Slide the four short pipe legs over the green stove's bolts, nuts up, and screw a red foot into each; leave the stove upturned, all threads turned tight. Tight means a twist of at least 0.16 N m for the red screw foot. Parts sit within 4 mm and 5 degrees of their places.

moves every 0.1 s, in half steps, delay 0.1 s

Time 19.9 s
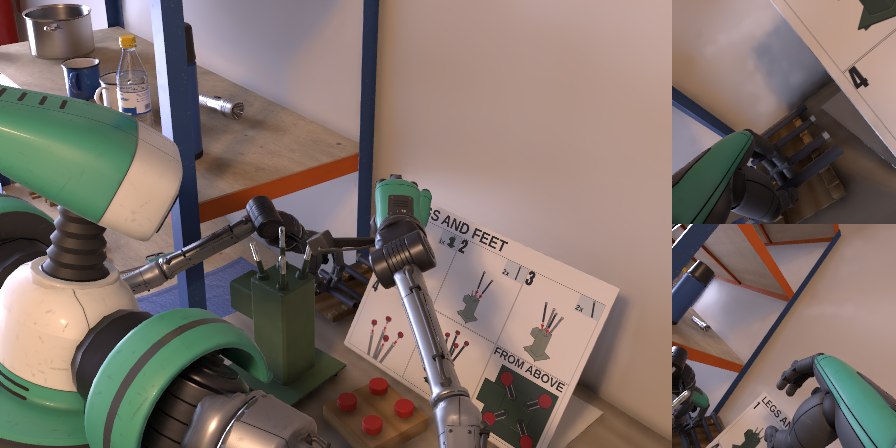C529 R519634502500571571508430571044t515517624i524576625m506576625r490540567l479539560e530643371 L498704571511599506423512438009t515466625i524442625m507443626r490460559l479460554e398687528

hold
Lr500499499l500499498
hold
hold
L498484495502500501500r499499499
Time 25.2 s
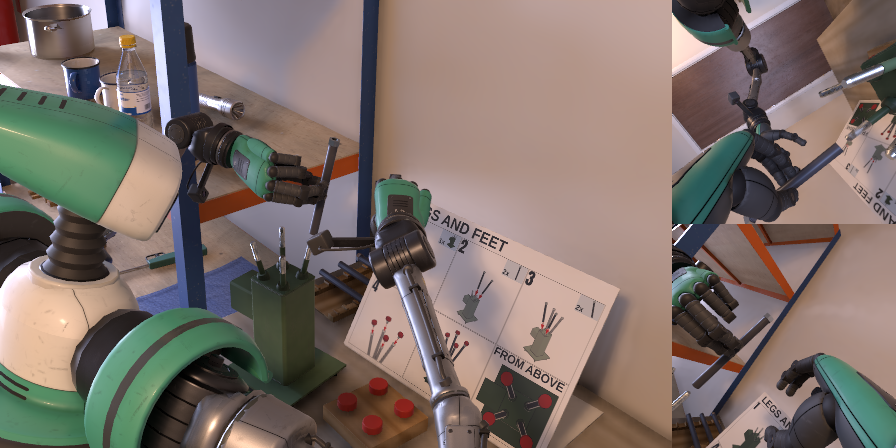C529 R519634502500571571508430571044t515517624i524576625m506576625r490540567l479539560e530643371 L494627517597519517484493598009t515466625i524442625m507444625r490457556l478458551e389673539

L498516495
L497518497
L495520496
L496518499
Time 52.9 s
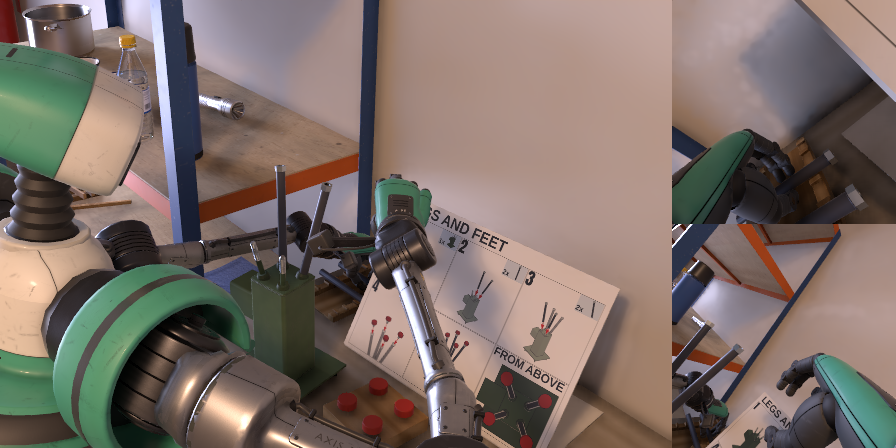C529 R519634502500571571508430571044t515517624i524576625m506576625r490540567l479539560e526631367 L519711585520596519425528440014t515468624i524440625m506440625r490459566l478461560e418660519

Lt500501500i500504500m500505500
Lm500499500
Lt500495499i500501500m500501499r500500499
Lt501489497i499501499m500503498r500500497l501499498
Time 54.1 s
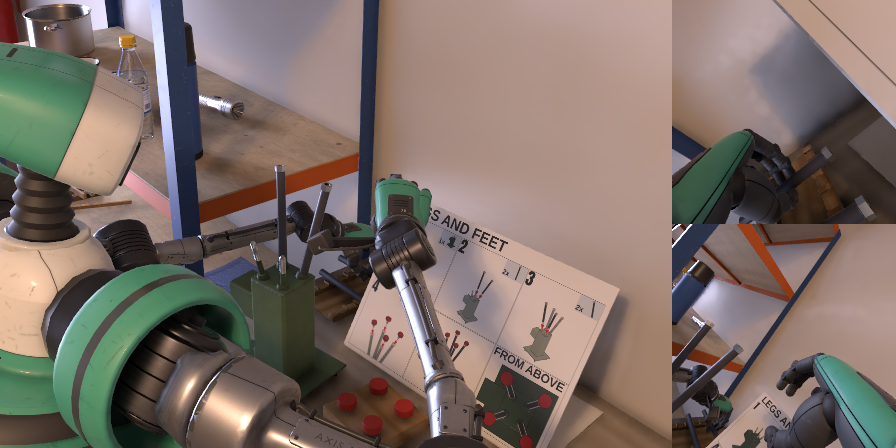C529 R519634502500571571508430570044t515517624i524576625m506576625r490540567l479539560e526631367 L519704585520596519425528440010t515467624i523442625m506442625r490459559l479460554e417660520

Lr500499498l500499498
L500496500
Lr500499498l500499498
hold
L498496499500498500500
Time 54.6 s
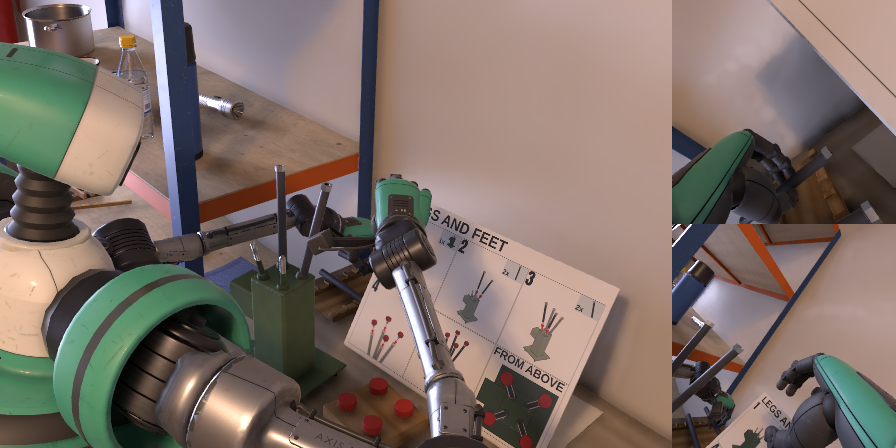C529 R519634502500571571508430571044t515517624i524576625m506576625r490540567l479539560e526631367 L519703585520596519425528440010t515467624i523442625m506442625r490458556l478458551e417660520

L498482499499496497500
L496464500497492492500
L494434500491486485500
L489412500487480480500e478506511
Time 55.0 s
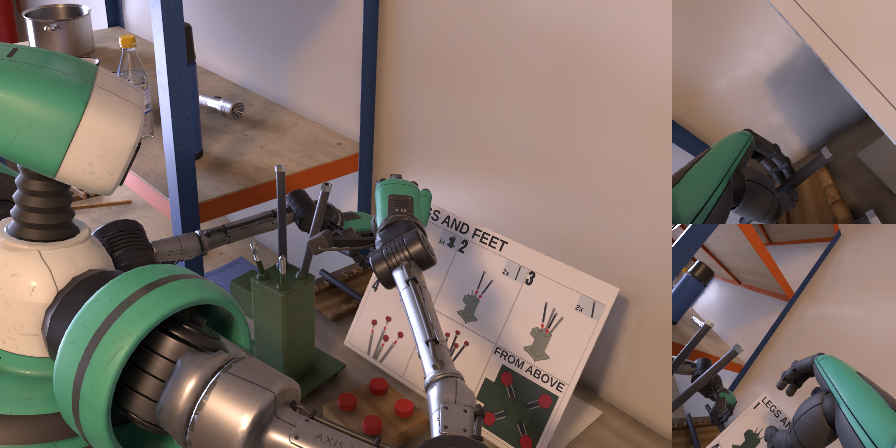C529 R519634502500571571508430571044t515517624i524576625m506576625r490540567l479539560e526631367 L519696584524596517430529435010t515467624i523442625m506443625r490458556l478458551e415662521

L489390500484478474500e475496520
L488384497485476472500e471488529
L486382492485476472500t500490498i500504499r499499500e475490524
L484382487486476471500e484498513
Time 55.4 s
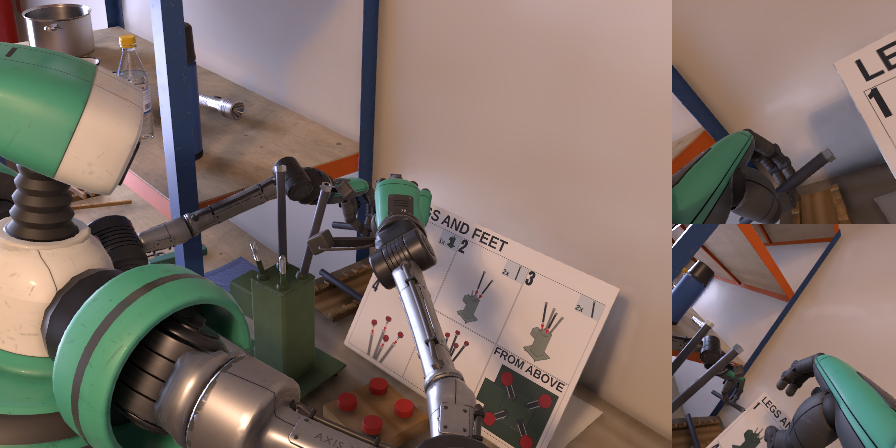C529 R519634502500571571508430571044t515517624i524576625m506576625r490540567l479539560e526631367 L517677584537592513445533423010t515467624i523442625m506443625r490457556l478458551e410661524

L481382482487478469500
L479384477489480470500
L476388469491480468500e494506498
L474392462492482467500e491506501
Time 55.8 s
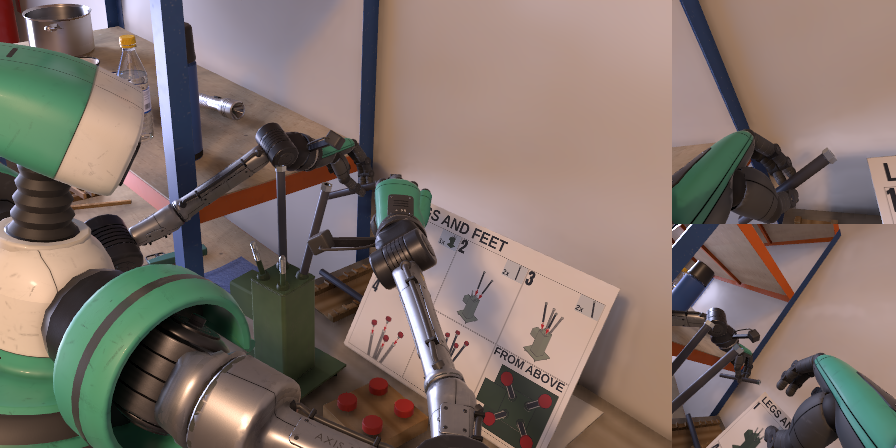C529 R519634502500571571508430571044t515517624i524576625m506576625r490540567l479539560e526631367 L514653580554583513465536414010t515468625i524442625m506443625r490457556l478458551e408661525

L472396452493482465500e491510496
L470400445495484465500
L467404437497484464500
L464414429497486464500e491512494
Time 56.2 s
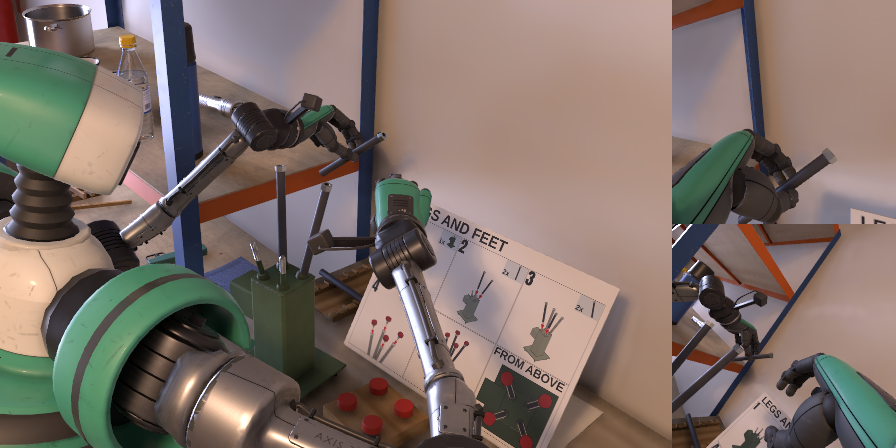C529 R519634502500571571508430571044t515517624i524576625m506576625r490540567l479539560e526631367 L508632571571569517485538409010t515468625i524442625m506443625r490457556l478458551e406664524

L461422420497486464500e489514496
L459430414497486464500e496516488
L458442406497484464500e496514488
L459452397499484465500e500514485
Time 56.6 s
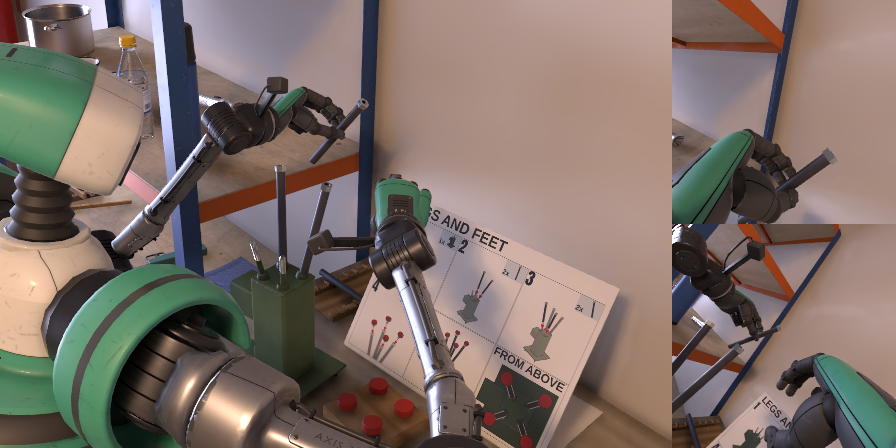C529 R519634502500571571508430571044t515517624i524576625m506576625r490540567l479539560e526631367 L500615553585547525507538408010t515468625i524442625m506443625r490457556l478458551e405668521

L457464392501482466500e503512488
L458474390500482468500e510510487
L459488388502480468500e518512477
L459498387502478468500e528516464
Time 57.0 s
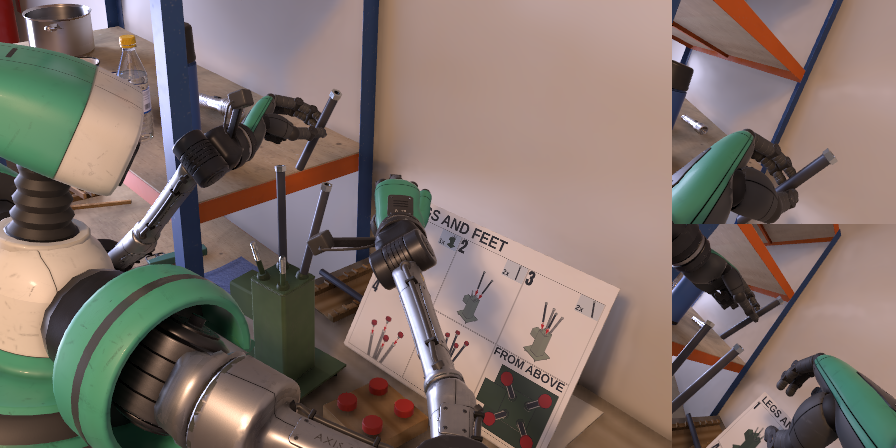C529 R519634502500571571508430571044t515517624i524576625m506576625r490540567l479539560e526631367 L491608532589526537528534410010t515468625i524442625m506443625r490457556l478458551e406670518

L461512383501476470500e533526444
L465522384503474471500
L469538390502474473500e524536425
L472552403504474474500e506550410
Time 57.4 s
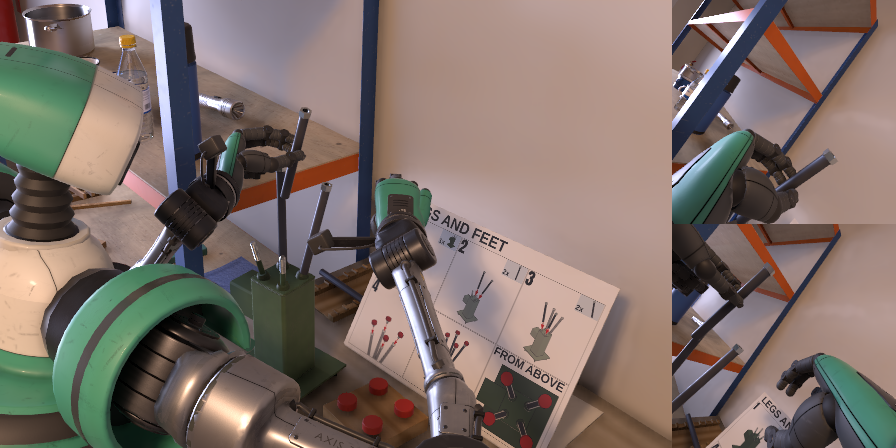C529 R519634502500571571508430571044t515517624i524576625m506576625r490540567l479539560e526631367 L483612510585507553549527417010t515468625i524442625m506443625r490457556l478458551e411675507

L481560423505478478500e488552411
L488560445504482484500e476542430
L494548472502490490500e475528455
L498532488e477520471
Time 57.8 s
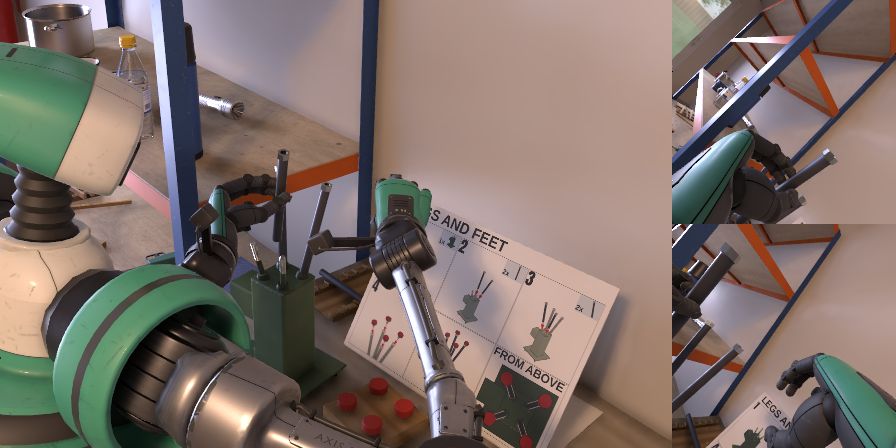C529 R519634502500571571508430570044t515517624i524576625m506576625r490540567l479539560e526631368 L479623499578496563562522425010t515468625i524442625m506443625r490457556l478458551e408684493

L501514498e486510486
hold
L500500500
hold
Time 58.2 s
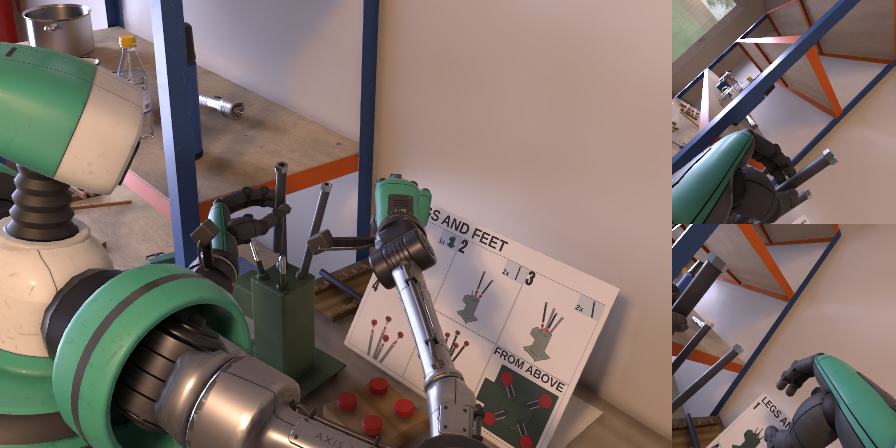C529 R519634502500571571508430571044t515517624i524576625m506576625r490540567l479539560e526631367 L479625498578495563562522425010t515468625i524442625m506443625r490457556l478458551e406685491

L500500500
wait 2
L500502500501500498500e496504494
L500504500502500494500e489508489
L500508500503500493500t501489496i499504499m500504498e484510487
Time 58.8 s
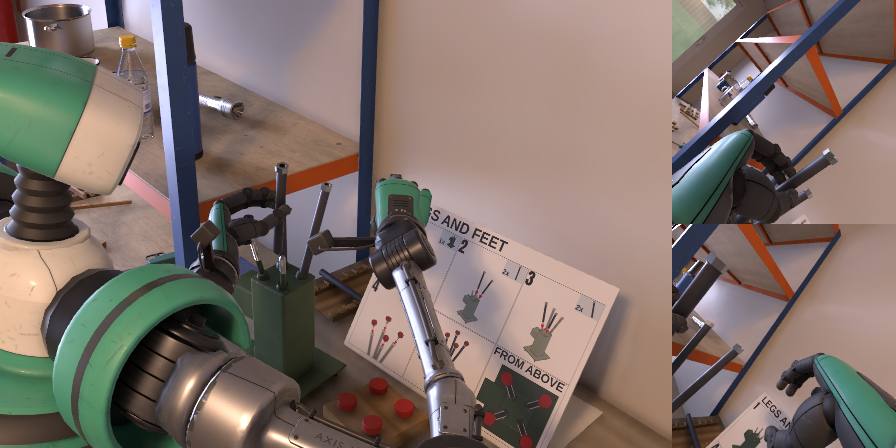C529 R519634502500571571508430571044t515517624i524576625m506576625r490540567l479539560e526631367 L480625499577494563563521425010t515468625i524442625m506443625r490457556l478458551e405686490

L502510501504502491500e482510491
L500510500503502493500e484508496
L500506500
L500502500
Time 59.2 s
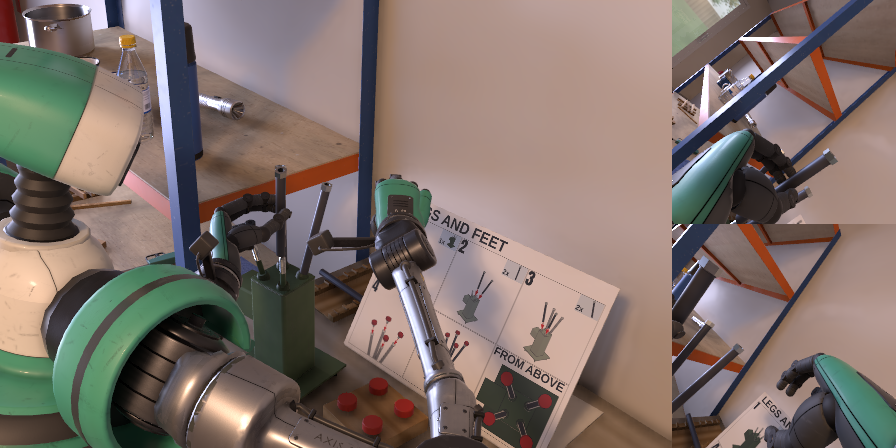C529 R519634502500571571508430571044t515517624i524576625m506576625r490540567l479539560e526631368 L480627499578489562563520425010t515467624i524442626m506442625r490457556l478458551e402688489

hold
hold
L500502500499500497500
L499504502500502496500
L499508502
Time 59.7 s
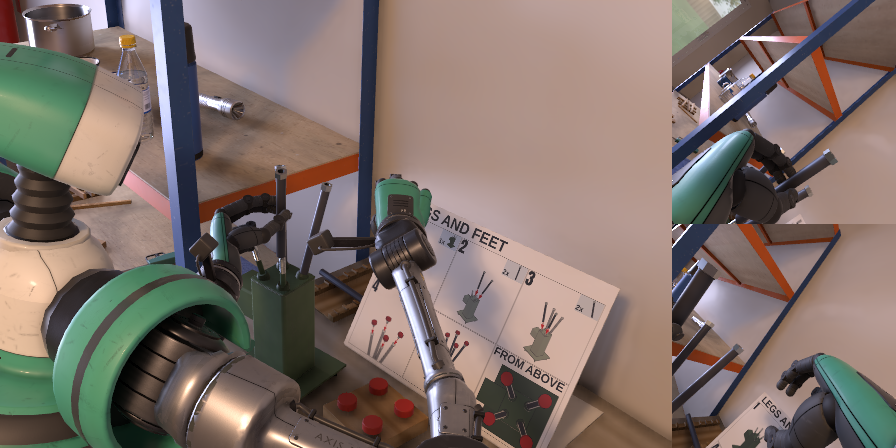C529 R519634502500571571508430571044t515517624i524576625m506576625r490540567l479539560e526631367 L480628499578488562563519424010t515467624i524442626m506442625r490457556l478458551e402688489

L499510504501500498500
L499514504501500498500
L500514504
L501512503
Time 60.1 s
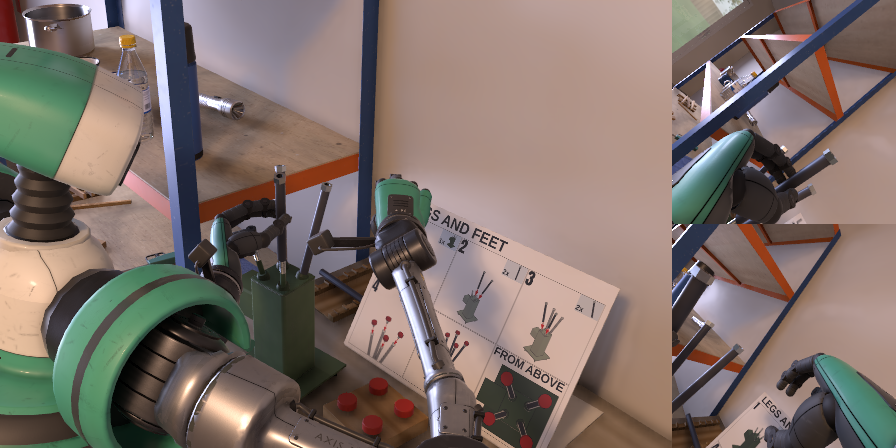C529 R519634502500571571508430571044t515517624i524576625m506576625r490540567l479539560e526631367 L480630500578487561563518424010t515467624i524442626m506442625r490457556l478458551e400688490

L500508500
hold
hold
hold
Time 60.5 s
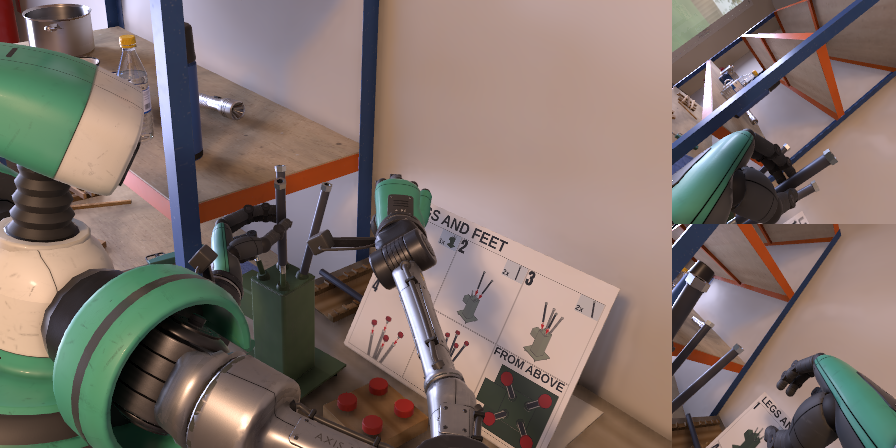C529 R519634502500571571508430571044t515517624i524576625m506576625r490540567l479539560e526631367 L480631500578487561563518424010t515467624i524442626m506442625r490457556l478458551e399688490

L499506504
L500516506
L499532508
L499542508
L499542508
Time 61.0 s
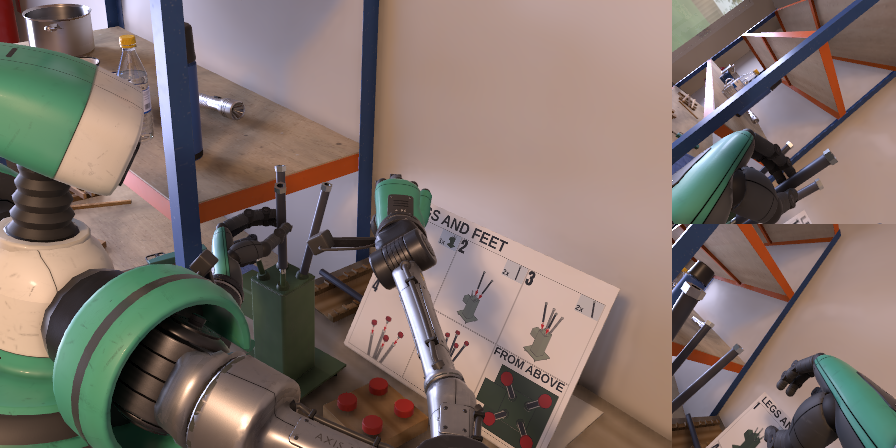C529 R519634502500571571508430571044t515517624i524576625m506576625r490540567l479539560e526631367 L480635501578487561563518424010t515467624i524442626m506442625r490457556l478458551e397689490

L499534508
L500524506
L499514504t501493498i499504498m500504498
L499506502t500497499i500501499m500501499
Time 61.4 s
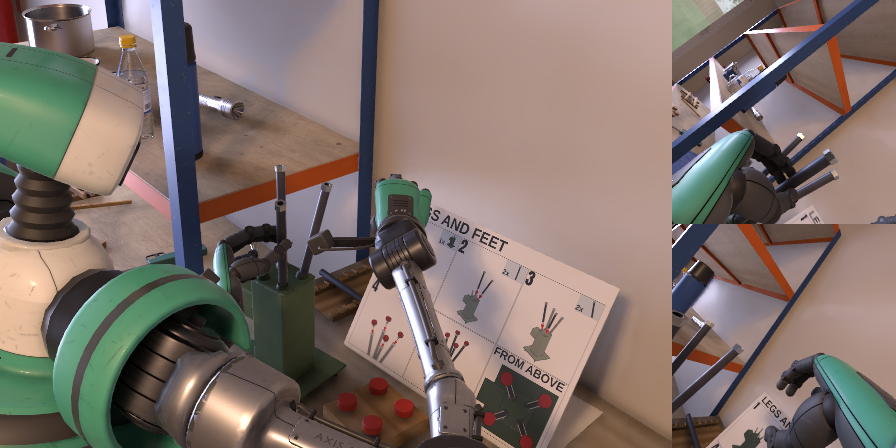C529 R519634502500571571508430571044t515517624i524576625m506576625r490540567l479539560e526631367 L480642502578487561563518424010t515467624i524442625m506442625r490457556l478458551e392690491

Lt500501500i500499500m500499500
Li500498501m500498501
Lt500501500i500498500m500498500
Lt500502500i500497500m500497500
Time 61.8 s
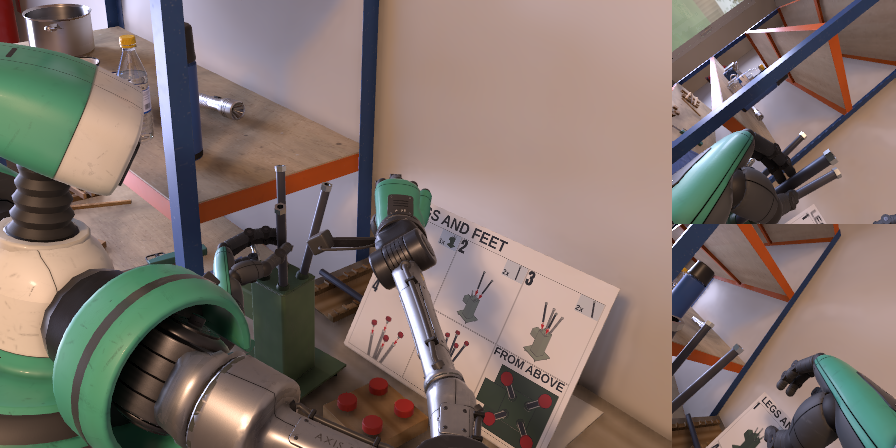C529 R519634502500571571508430570044t515517624i524576625m506576625r490540567l479539560e526631367 L480643502578487561563518424013t515469624i524441626m506441626r490457556l478458551e392690491

Lt500505500i500493500m500493500r500501501l500501501
Lt500508500i500491500m500491500r500500503
Lt500506500r500501504l501502505
Lt500502500r501503505l501501503
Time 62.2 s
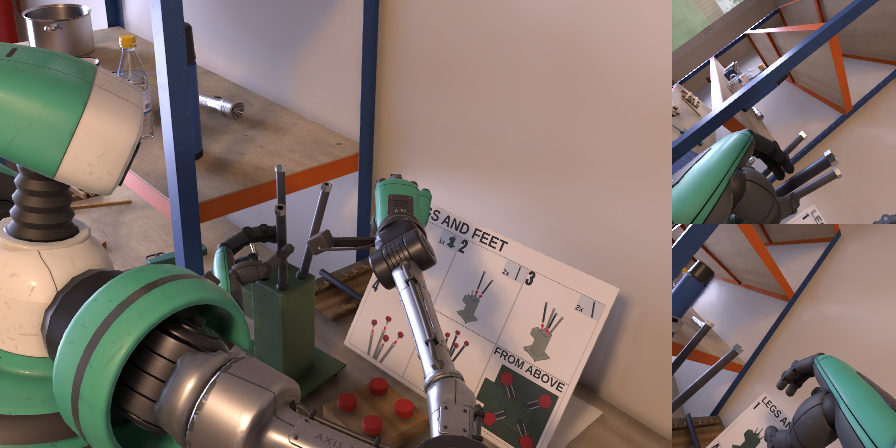C529 R519634502500571571508430571044t515517624i524576625m506576625r490540567l479539560e526631367 L480643502578487561563518424028t515475624i524433625m506432625r490457558l478459552e392690491

Lr500502506l501501505
Lr500501505l500501504
Ll500501504
Lr500500502
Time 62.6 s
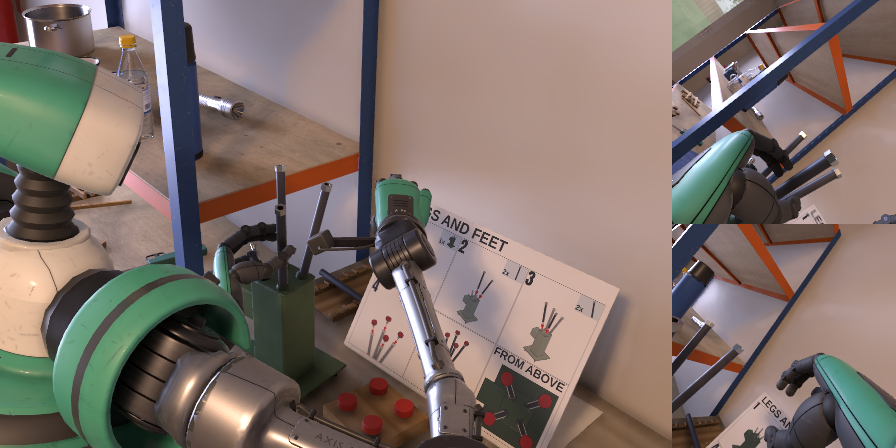C529 R519634502500571571508430571044t515517624i524576625m506576625r490540567l479539560e526631367 L480643502578487561563518424030t515476624i524431625m506431625r490460565l478461558e392690491

hold
hold
L491500494
L483500489
L469496485502500505500e483502506
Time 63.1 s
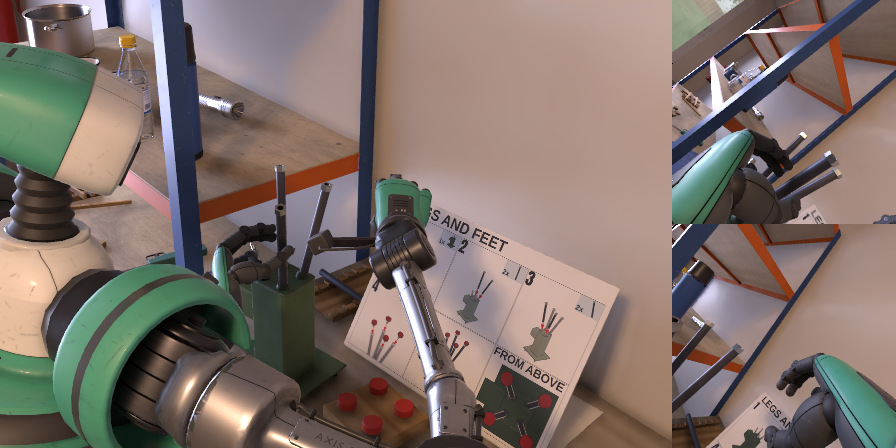C529 R519634502500571571508430571044t515517624i524576625m506576625r490540567l479539560e526631367 L478643501578487561563518424030t515476624i524431625m506431625r490460566l478461560e391690491

L459486490504500510500e476500512
L459468510508500518500t500499500i500501500m500501500e473496524
L469450533511500526500i500501500e478492532
L488438556513500533500t501495499i500502499m500503499r500500499l501500499e492486540
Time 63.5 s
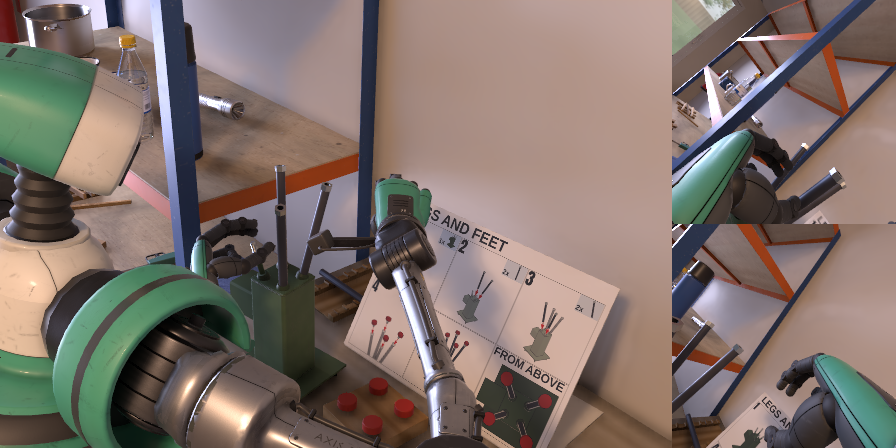C529 R519633502500571571508429570044t515517624i524576625m506576625r490540567l479539560e526631367 L471638503579494561560529425029t515475624i524431625m506431625r490460566l478461560e386689495

L502432570513500538500t500499500i500501500m500501500r500499500l501500500e508482544
L513430579510498541500r500500501e521478545
L521432582510498541500i500499501r500500501e532474543
L526434584505500541500t500501500m500499500e540470544
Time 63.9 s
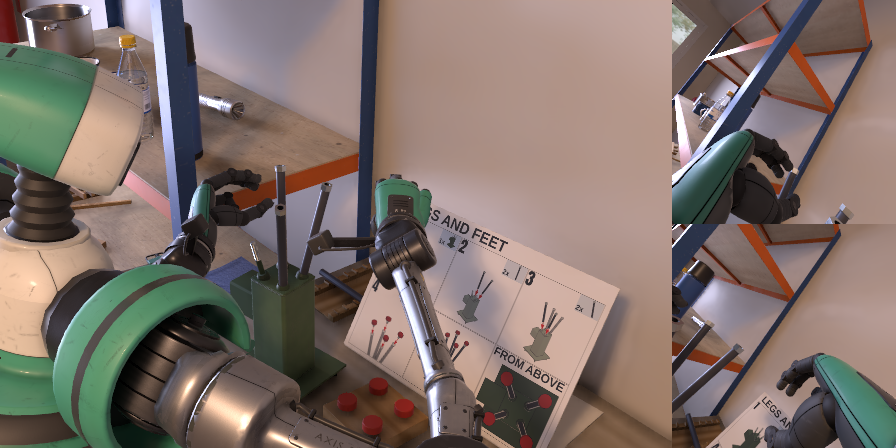C529 R519633502500571571508429570044t515517624i524576625m506576625r490540567l479539560e526631367 L473625518578511561549550428027t515474624i524432625m506432625r490460567l479461560e389685504

L531438588503502540500e545466544
L534444591501502541500e549460544
L540450594498502542500e551454544
L543460597494504541500e549448544
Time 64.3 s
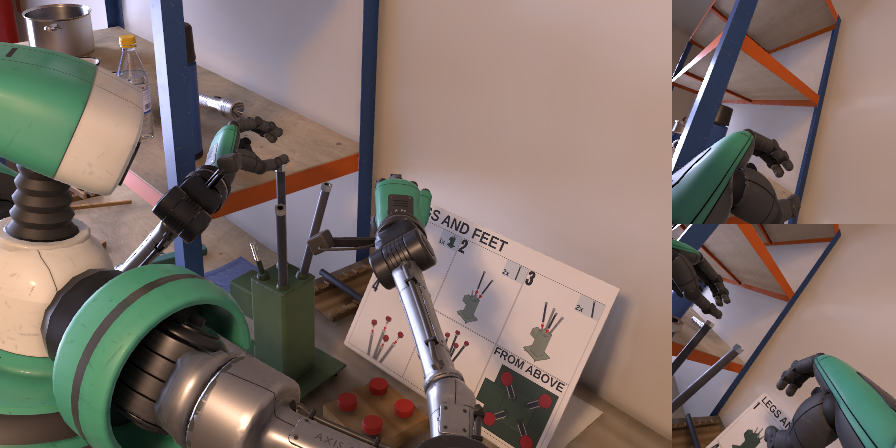C529 R519634502500571571508430570044t515517624i524576625m506576625r490540567l479539560e526631367 L479615534574530561534561429028t515475624i524431626m506431625r490460567l479461560e396680511

L546468599492504540500e546446542
R497500501500498500500 L548486599489506539500e533440548
R493500501500496500500 L549500597487508538500e524440546
R487500506500492500500 L549520593483510536500e518450535
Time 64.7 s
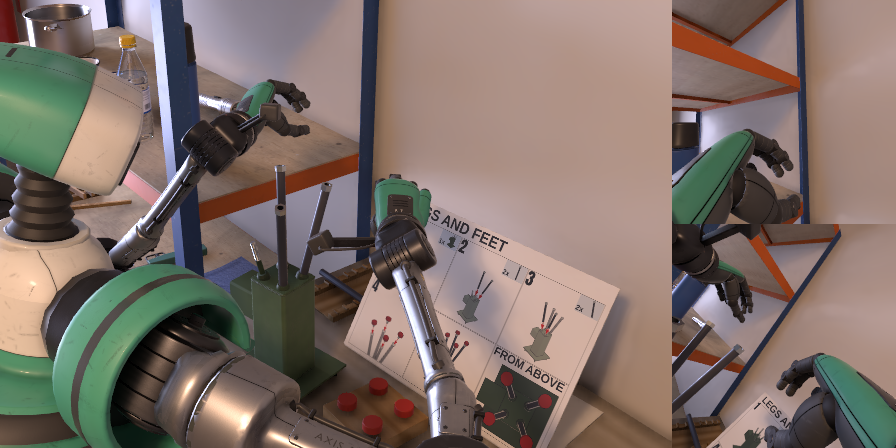C529 R519634502499571571507429571044t515517624i524576625m506576625r490540567l479539560e526631368 L488611553564553556514563424028t515475624i524431626m506431625r490460567l479461560e405669520

R482500508500488500500 L549540587483512536500e516462524
R481498510500486500500 L547560575481514536500
R481498510500486500500 L542574567482514534500
R484498508500488500500 L537586554481516531500
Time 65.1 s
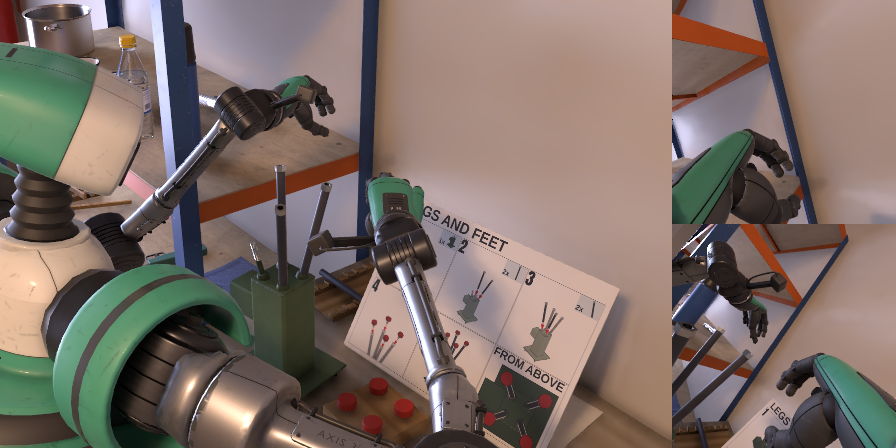C529 R515634504493571570501430571044t515517624i524576625m506576625r490540567l479539560e527631370 L498623570551575541489553416028t515475624i524431626m506431625r490460567l479461560e409660526

R490498504500492500500 L534598544481520531500
L530608534483522532500
L526612526484524530500
L523616518485524531500e493502501
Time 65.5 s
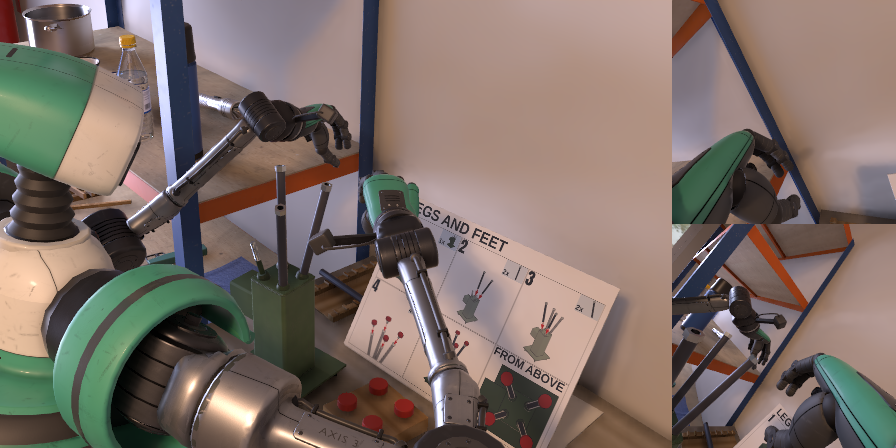C529 R513633504490571570498430571044t515517624i524576625m506576625r490540567l479539560e528631371 L504643577538589525466539414028t515475624i524431626m506431625r490460567l479461560e409659526

L521618513486526529500e493502501
L517622507489526528500
L513624501491528527500
L512626496494528526500
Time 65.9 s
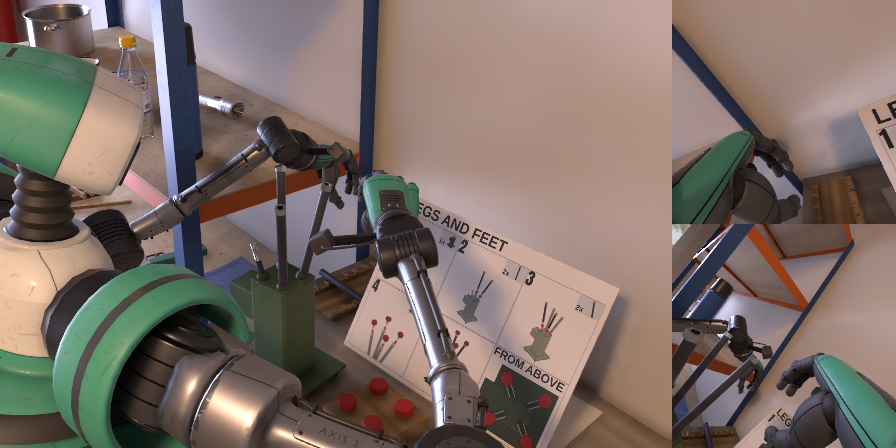C529 R513633504490571570498430571044t515517624i524576625m506576625r490540567l479539560e528631371 L507667578523597513445524420028t515475624i524431626m506431625r490460567l479461560e408660526

L511622494497530525500
L509616493497528523500e503500499
L509606493497526523500e506494500
L506580496498520516500e512494498
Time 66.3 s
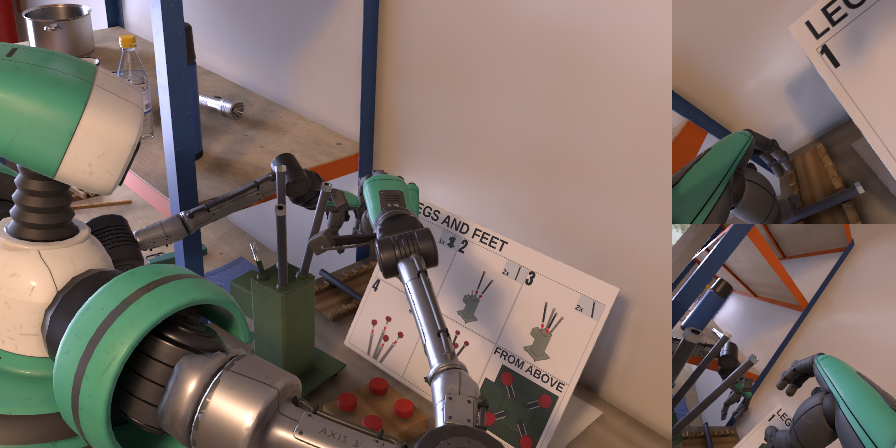C529 R513633504490571570498430571044t515517624i524576625m506576625r490540567l479539560e528631371 L508690577508599508427511432028t515475624i524431626m506431625r490460567l479461560e409660525

L504554495498514510500
L501526498
R498500499
hold
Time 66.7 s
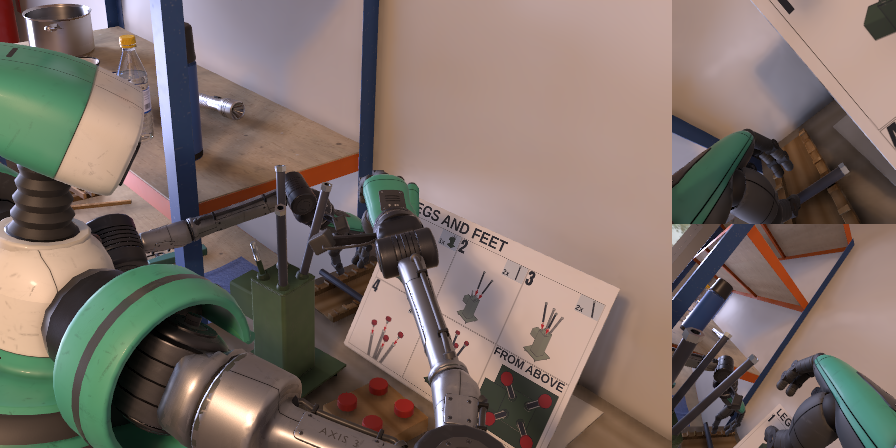C529 R513633504490571570498430571044t515517624i524576625m506576625r490540567l479539560e528631371 L509697577504600507422507437028t515475624i524431626m506431625r490460567l479461560e410660524

hold
hold
L500510500
L502522501499500502500
L503540499
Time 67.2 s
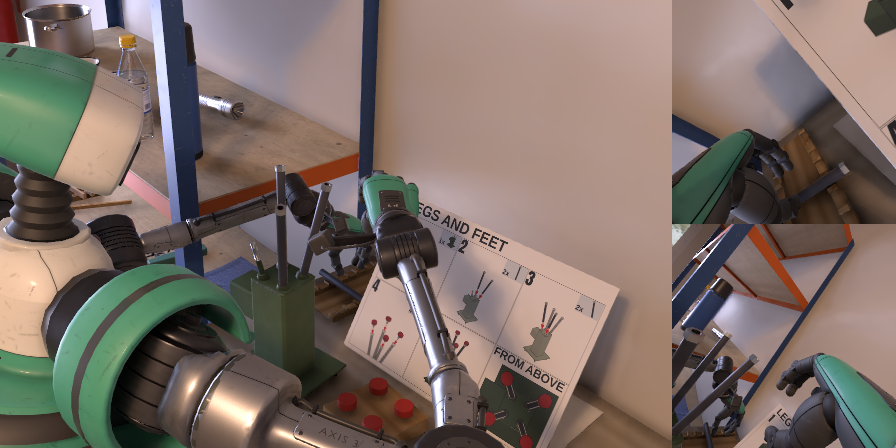C529 R513634504490571570498430571044t515517624i524576625m506576625r490540567l479539560e528631371 L509699577504600506423507437028t515475624i524431626m506431625r490460567l479461560e410661524

L504548500
L503550499
L501542503
L499530502
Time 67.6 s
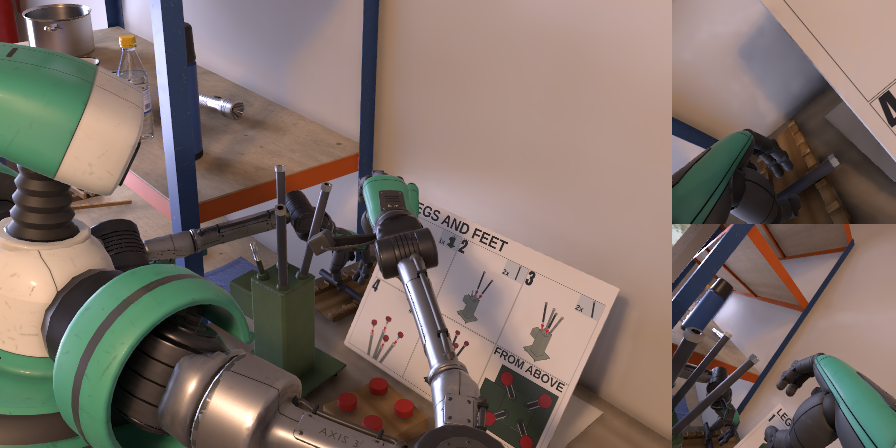C529 R513634504490571570498430571044t515517624i524576625m506576625r490540567l479539560e528631371 L509709577503600506423506437028t515475624i524431626m506431625r490460567l479461560e412662522

L500518500
hold
L500502500
L500500500
